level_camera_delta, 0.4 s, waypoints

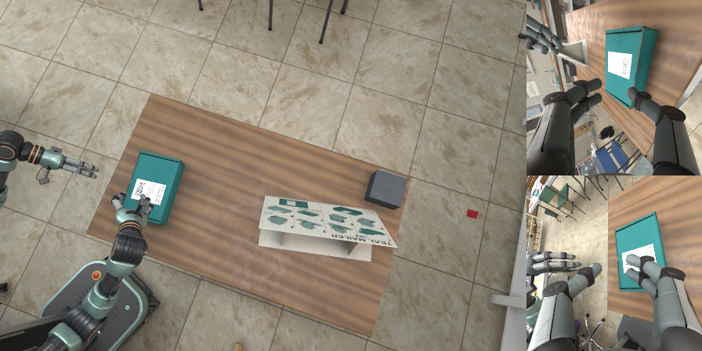R -411 1066 197, -26 67 70, 80 55 -24, 34, tips 0 -26 145, 12 24 147, -12 25 147. L -579 1115 291, 76 62 -19, -60 79 16, 35, tips 0 26 146, 12 -25 147, -12 -25 146. Base. Camera 1327, 0 97 24, 100 1 0

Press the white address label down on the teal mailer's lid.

R515556527500499500477t500516497i500485498m500485498 L500500500500500500501t500500500i500500500m500500500 B500500500
